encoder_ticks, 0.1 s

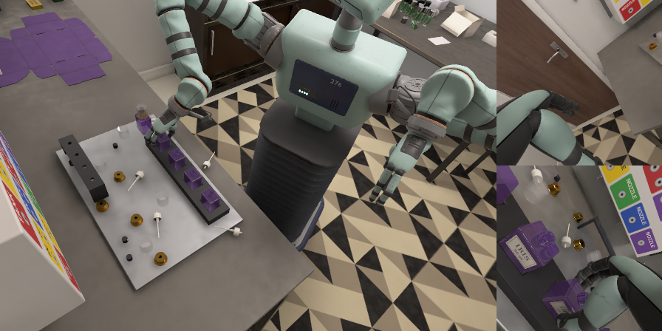R joints -43 137 32 133 70 -74 126, 415 -350 66, -9 -24 -97, 94 -34 0, 42, tips 13 12 104, 20 67 105, 6 67 105. L joints 98 92 -46 134 127 -110 104, 413 227 311, 0 0 -100, -100 0 0, 81, tips 13 10 103, 18 -89 104, 3 -90 105. Torso joints 185. Base. Camera 905 119 784, -60 -22 -77, -49 86 14
1553,3601,2413,3563,2840,1209,3484,42,13,12,104,20,67,105,6,67,105,3163,3092,1530,3574,3493,797,3233,81,13,10,103,18,-89,104,3,-90,105,185,0,0,2048

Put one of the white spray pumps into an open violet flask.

1560,3598,2412,3564,2846,1207,3479,42,13,11,104,20,67,105,6,67,105,3163,3092,1530,3574,3494,797,3233,81,13,10,103,18,-89,104,3,-90,105,185,0,0,2048
